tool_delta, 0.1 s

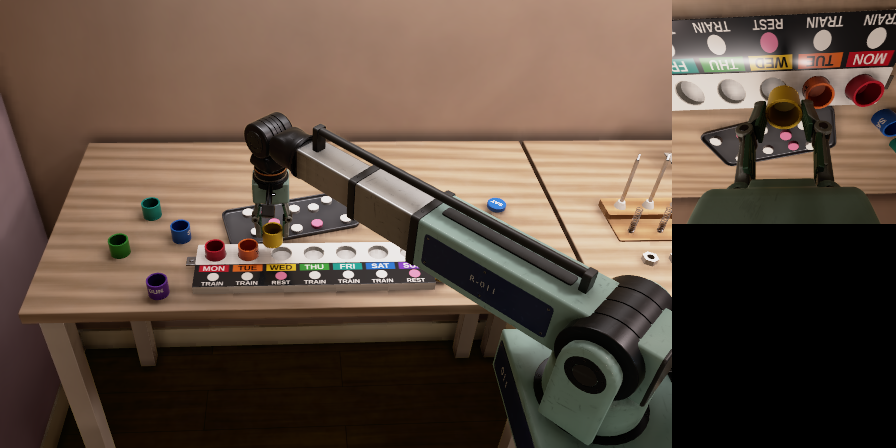R -104 899 1061, 0 100 0, -100 0 -6, 41. Base. Camera 1842, 2 64 77, 100 -3 0

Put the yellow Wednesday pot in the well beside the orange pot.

R496483512501500500492
